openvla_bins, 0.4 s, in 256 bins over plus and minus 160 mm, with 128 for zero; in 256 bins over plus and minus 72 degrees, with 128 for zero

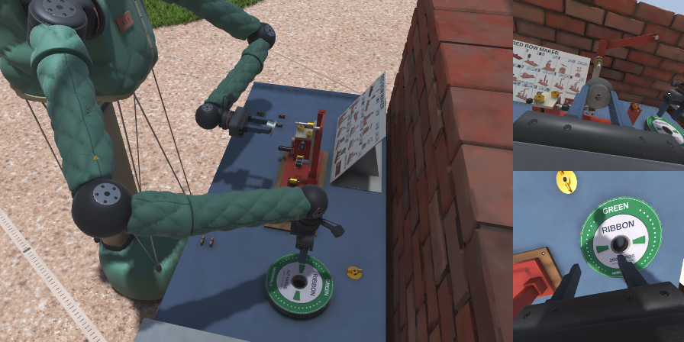R 139 227 1200, 0 71 70, -22 68 -70, 66. L 38 -149 1379, 97 18 -14, -22 68 -70, 36. Base. Camera 1131, 0 -72 -70

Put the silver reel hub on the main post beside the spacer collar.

128 128 128 128 128 128 152 155 118 114 122 145 110 60 128 128 128
